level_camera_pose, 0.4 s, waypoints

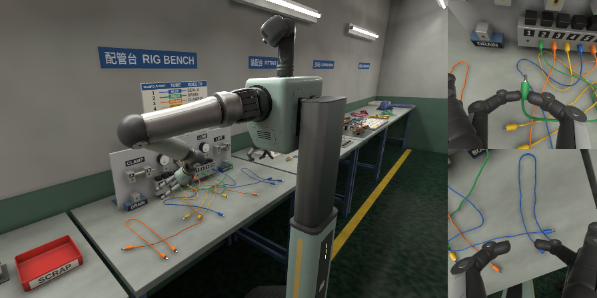R 189 498 1380, -8 98 18, 90 0 44, 36, tips 0 -28 129, 23 103 129, 0 26 131, -23 99 132. L -233 515 1056, -46 78 43, 69 0 72, 7, tips 0 16 129, 23 -103 128, 0 -9 131, -23 -103 128. Base. Camera 637, -1 29 96, 100 2 0
R547625595492598518590500544036t500500500i500500500m500500500r500500500 L442629514454578543569500572007t500500500i500500500m500500500r500500500 B500500500

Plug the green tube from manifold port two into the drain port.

R547624595492598518590499544036r500505496 L442629514454578543569500572000t500483490m500525480r500499500 B499598500
